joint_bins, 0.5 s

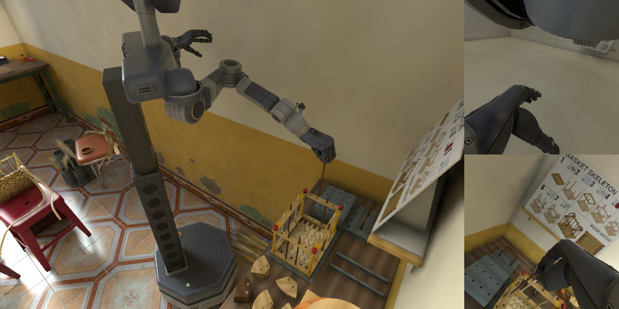R joints -40 89 100 107 -55 -36 -37, 521 -384 361, 20 -14 -97, 65 -72 24, 0, tips 16 41 122, 16 59 126, 4 50 122, -10 41 66, -21 39 59. L joints 91 33 6 135 118 -94 -41, 279 319 600, 89 -2 -45, -35 58 -73, 96, tips 15 12 123, 21 -106 124, 4 -106 125, -13 -107 122, -28 -104 102. Torso joints 764. Base. Camera -6 -992 980, 23 76 -62, 95 -32 -5

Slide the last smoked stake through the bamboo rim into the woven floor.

128 129 129 129 127 128 129 0 128 128 128 128 128 128 128 128 128 128 128 128 128 128 128 129 128 128 128 129 128 128 255 128 128 128 128 128 128 128 128 128 128 128 128 128 128 128 128 128 128 128
